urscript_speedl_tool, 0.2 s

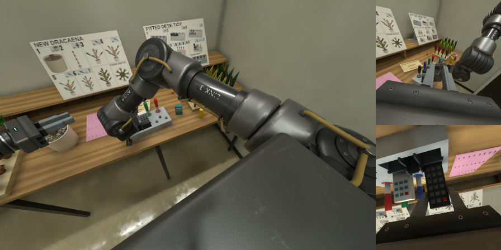R -320 525 448, -40 57 71, -87 0 -49, 49. L -395 331 287, 60 21 77, 79 0 -61, 19. Base. Head -32 52. Camera 658, 0 79 62, 100 0 0

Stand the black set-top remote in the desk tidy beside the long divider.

speedl(in_tool([0.000, 0.000, 0.000, 0.00, 0.00, 0.00]), a=5) # right
rq_move(116) # right
speedl(in_tool([0.000, 0.000, 0.000, 0.00, 0.00, 0.00]), a=5) # left
rq_move(212) # left
set_base([0.000, 0.000, 0.00])
set_head([0.00, 0.00])
